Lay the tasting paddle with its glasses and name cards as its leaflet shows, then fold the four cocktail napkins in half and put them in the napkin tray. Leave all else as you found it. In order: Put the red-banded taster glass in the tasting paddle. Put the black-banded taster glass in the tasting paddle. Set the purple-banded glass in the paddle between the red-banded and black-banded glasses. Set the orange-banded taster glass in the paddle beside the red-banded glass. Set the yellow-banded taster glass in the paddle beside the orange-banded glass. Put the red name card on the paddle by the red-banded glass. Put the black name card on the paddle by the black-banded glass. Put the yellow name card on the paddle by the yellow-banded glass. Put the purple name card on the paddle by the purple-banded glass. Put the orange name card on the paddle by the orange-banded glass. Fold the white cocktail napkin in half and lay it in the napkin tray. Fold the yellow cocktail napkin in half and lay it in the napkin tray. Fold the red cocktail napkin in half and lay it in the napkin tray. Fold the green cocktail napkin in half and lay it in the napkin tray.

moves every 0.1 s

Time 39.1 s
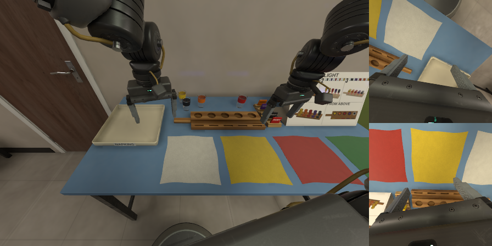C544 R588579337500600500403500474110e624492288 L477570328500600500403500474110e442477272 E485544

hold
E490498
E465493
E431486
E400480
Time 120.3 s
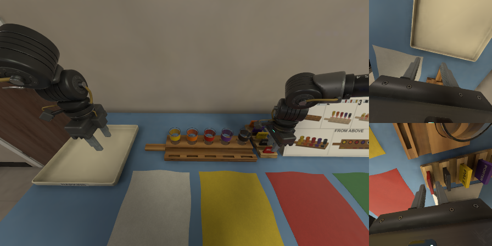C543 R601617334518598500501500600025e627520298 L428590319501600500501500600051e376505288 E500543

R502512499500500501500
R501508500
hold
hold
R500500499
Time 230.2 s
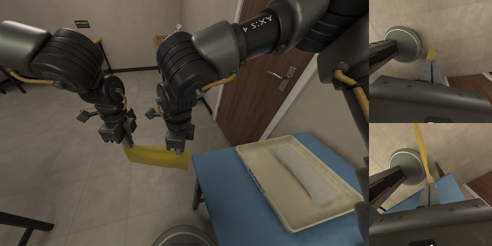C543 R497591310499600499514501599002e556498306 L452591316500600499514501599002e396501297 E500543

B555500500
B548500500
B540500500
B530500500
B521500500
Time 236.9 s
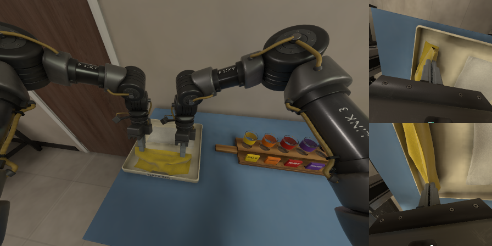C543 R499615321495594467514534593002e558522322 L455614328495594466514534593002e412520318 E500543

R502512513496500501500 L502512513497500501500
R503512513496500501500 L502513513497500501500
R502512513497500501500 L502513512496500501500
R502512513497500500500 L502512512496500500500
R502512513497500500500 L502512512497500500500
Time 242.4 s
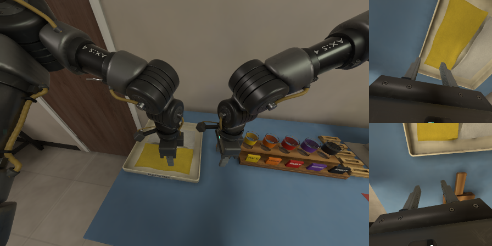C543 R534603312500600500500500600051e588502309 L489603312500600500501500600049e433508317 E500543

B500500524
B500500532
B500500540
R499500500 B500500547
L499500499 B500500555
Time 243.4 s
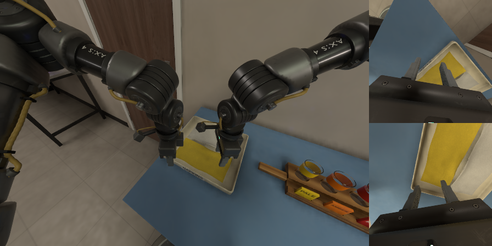C543 R534603312500600500500500600051e590502307 L489603312500600500500500600049e435508318 E500543

L499500500 B500500581
B500500583
B500500584
B500500584
B500500583
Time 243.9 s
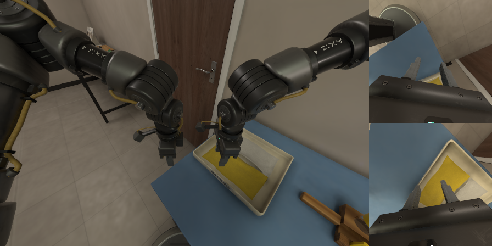C543 R534603312500600500500500600051e591502307 L489603312500600499500501600049e435508318 E500543

B500500584
B500500581
B500500577
B500500573
B500500568
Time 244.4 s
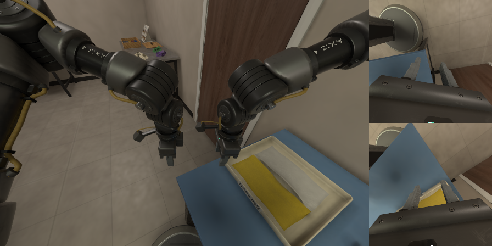C543 R534603312500600500500500600051e590502308 L489603312500600499500501600049e435508318 E500543

R501500499 B500500563
B500500558
B500500553
B500500545
B500500537
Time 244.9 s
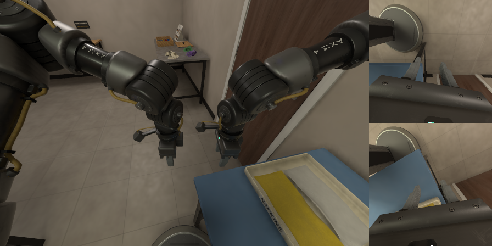C543 R534603312500600500500500600051e589502309 L489603312500600500500500600049e434508317 E500543

B500500529
R501500500 B500500520
L501500500 B500500513
R501500500500501500500 L502500500500501500500
R501500499 B496500501
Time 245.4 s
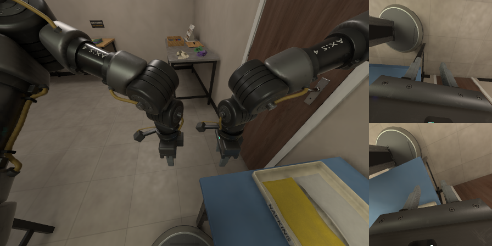C543 R534603312500600500500500600051e588502310 L489603312500600500500500600049e433508316 E500543

B490500499
B484500499
B477500500
B471500500
B465500500
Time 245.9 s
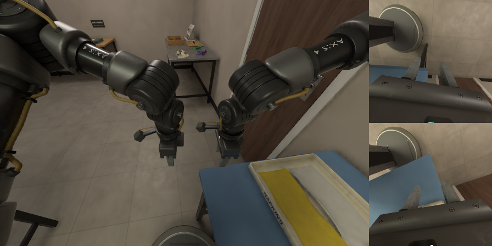C543 R534603311500600500500500600051e588502311 L489603312500600499501501600049e433508318 E500543

B460500500
L500499499 B453500501
B448500501
B443500501
B439500501
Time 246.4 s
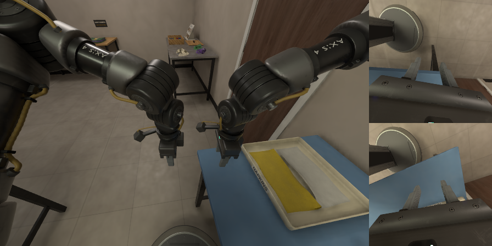C543 R534603311500600500500500600051e588502310 L489603312500600499501501600049e432508316 E500543

B436500501
B432500500
B431500500
R500500500 B428500501
B426500501
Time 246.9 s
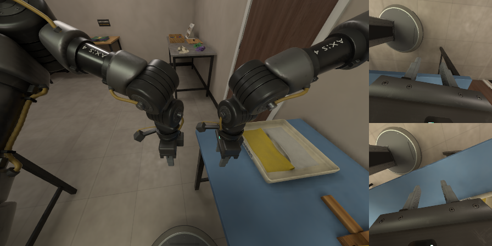C543 R534603311500600500500500600051e588502314 L489603312500600499501501600049e432508320 E500543

B425500501
B426500501
B426500501
B426500501
B428500501
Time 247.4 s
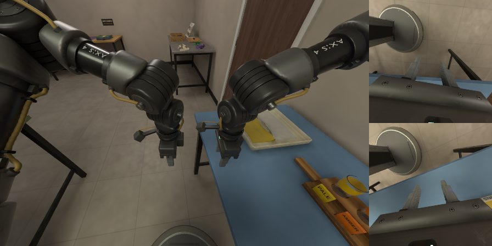C543 R534603312500600500500500600051e588502314 L489603312500600500501500600049e432508320 E500543

B431500501
B432500500
B437500500
B440500501
B443500501
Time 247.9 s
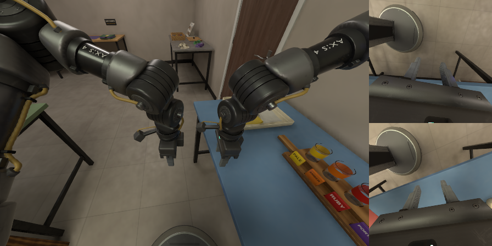C543 R534603312500600500500500600051e588502313 L489603312500600500501500600049e432508320 E500543

B448500501
B454500500
B459500500
B465500500
B471500501
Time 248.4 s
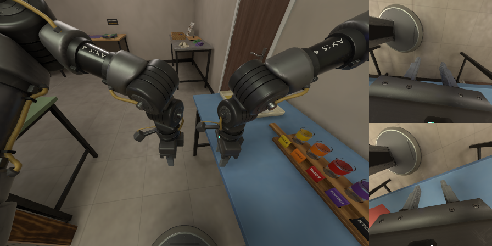C543 R534603312500600500500500600051e588502312 L489603312500600500501500600049e432508318 E500543

B478500500
B484500500
B490500500
B497500499
B500500495
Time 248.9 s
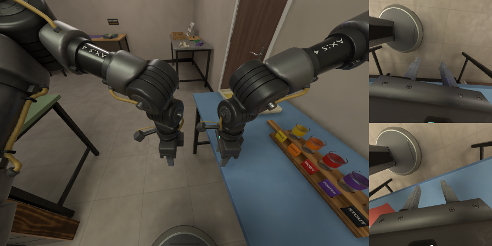C543 R534603312500600500500500600051e588502310 L489603312500600500501500600049e432508317 E500543

B500500488
B500500480
B500500472
B500500465
R501500500 L501500500 B500500459
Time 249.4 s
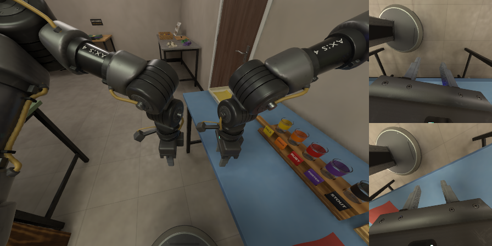C543 R534603312500600500500500600051e587502311 L489603312500600500501500600049e431508316 E500543

R501500500 B501500453
B500500446
L501500500 B500500441
B500500435
R501500499 B500500430
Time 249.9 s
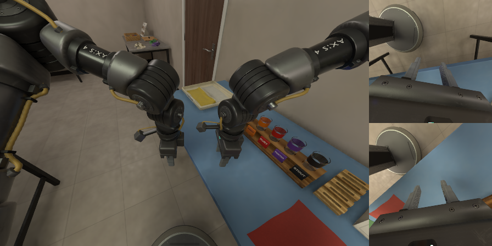C543 R535603312500600500500500600051e586502312 L489603312500600500501500600049e430508315 E500543

B500500426
B500500422
B500500420
B500500418
B500500416
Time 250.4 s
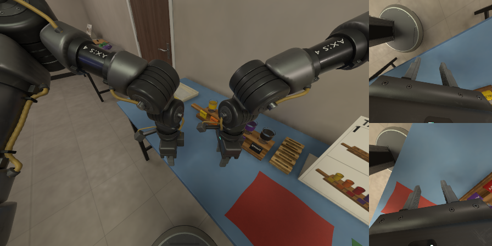C543 R535603311500600500500500600051e585502312 L489603312500600499501501600049e430508314 E500543

B500500415
B500500414
B500500414
B500500415
B500500417
